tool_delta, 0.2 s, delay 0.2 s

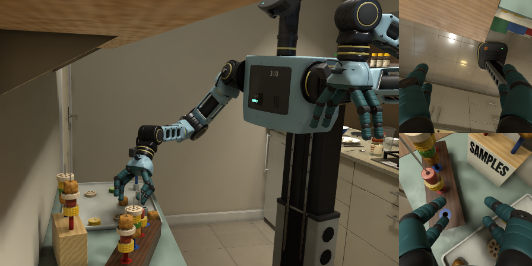R -195 420 1160, -20 77 -61, -95 0 31, 58, tips 19 -37 131, 19 37 131, -19 37 131, -19 -37 131. L 304 121 799, 0 100 0, -50 0 86, 112, tips 19 66 131, 19 -66 131, -19 -66 131, -19 66 131. Base. Camera 548, 1 18 98, 100 -4 0

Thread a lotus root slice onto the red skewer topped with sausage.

R427569492482499521501t500500500i500500500m500500500r500500499 L500500500500500500500 B500500500
